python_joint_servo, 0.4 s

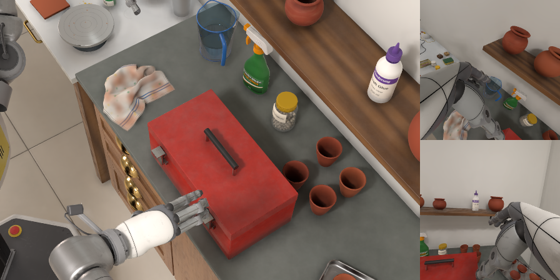R joints 66 67 -25 106 -91 51 -137, 598 -109 445, 20 69 -70, 85 24 47, 98, tips 9 -6 134, 25 107 136, 7 110 135, -11 110 131. L joints 58 125 -16 127 -87 97 -32, 400 428 441, 74 -8 -67, 10 -97 23, 104, tips 9 10 133, 25 -112 135, 7 -113 135, -11 -113 131. Torso joints 703. Camera 766 -678 1621, -9 53 -85, 98 19 1
right.servo_j([1.152, 1.172, -0.444, 1.847, -1.586, 0.883, -2.398])
right.gripper.move(0.098)
right.move_thumb(0.009, -0.006, 0.134)
right.move_index(0.025, 0.107, 0.136)
right.move_middle(0.007, 0.110, 0.135)
right.move_ring(-0.011, 0.110, 0.131)
left.servo_j([1.013, 2.174, -0.272, 2.221, -1.511, 1.690, -0.562])
left.gripper.move(0.104)
left.move_thumb(0.009, 0.010, 0.133)
left.move_index(0.025, -0.112, 0.135)
left.move_middle(0.007, -0.113, 0.135)
left.move_ring(-0.011, -0.113, 0.131)
torso.move(0.703)

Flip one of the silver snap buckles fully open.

right.servo_j([1.162, 1.041, -0.535, 1.961, -1.718, 0.822, -2.519])
right.gripper.move(0.089)
right.move_thumb(0.011, 0.001, 0.134)
right.move_index(0.024, 0.106, 0.136)
right.move_middle(0.006, 0.105, 0.135)
right.move_ring(-0.011, 0.104, 0.131)
left.servo_j([1.011, 2.172, -0.272, 2.222, -1.512, 1.689, -0.560])
